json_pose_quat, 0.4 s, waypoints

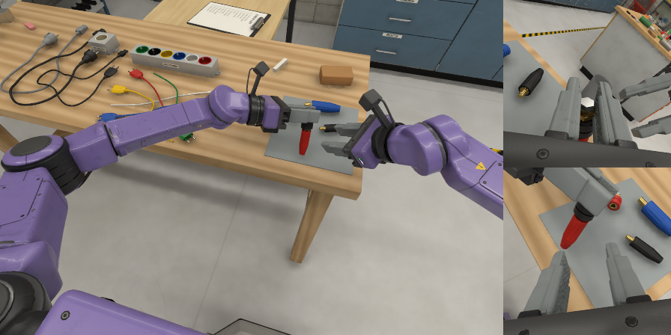R 558 -43 121, 49 59 -64, 87 -41 28, 40. L 616 18 125, 38 -90 -20, -80 -43 42, 18. Camera 120 20 576, 56 16 -81, 28 -96 0
{"right": {"position": [0.558, -0.043, 0.121], "rotation": [0.105, -0.734, -0.531, -0.411], "gripper": 0.040}, "left": {"position": [0.616, 0.018, 0.125], "rotation": [0.458, 0.723, -0.278, 0.437], "gripper": 0.018}}

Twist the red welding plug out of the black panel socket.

{"right": {"position": [0.590, -0.040, 0.080], "rotation": [0.323, -0.672, -0.489, -0.452]}, "left": {"position": [0.612, 0.019, 0.112], "rotation": [0.390, 0.601, -0.379, 0.586], "gripper": 0.000}}
